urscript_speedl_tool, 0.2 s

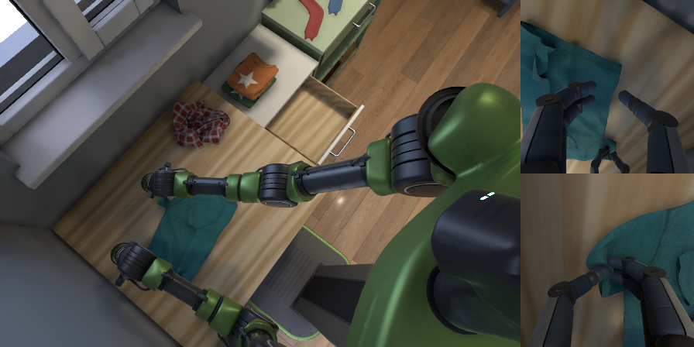R -309 1144 263, 2 100 0, 93 -2 -35, 0, tips 0 -4 139, 12 8 143, -12 8 143. L -354 1089 36, 1 100 0, -95 1 31, 31, tips 0 25 145, 12 -24 146, -12 -24 147. Base. Camera 1918, 3 96 28, 100 -3 0

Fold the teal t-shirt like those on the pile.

speedl(in_tool([0.001, 0.010, 0.000, 0.00, 0.00, 0.00]), a=5) # right
rq_move(255) # right
set_thumb([0.000, 0.005, -0.002]) # right
set_index([0.000, 0.000, 0.000]) # right
set_middle([0.000, 0.000, 0.000]) # right
speedl(in_tool([0.000, 0.000, 0.000, 0.00, 0.00, 0.00]), a=5) # left
rq_move(193) # left
set_thumb([0.000, 0.000, 0.000]) # left
set_index([0.000, 0.000, 0.000]) # left
set_middle([0.000, 0.000, 0.000]) # left
set_base([0.000, 0.000, 0.00])
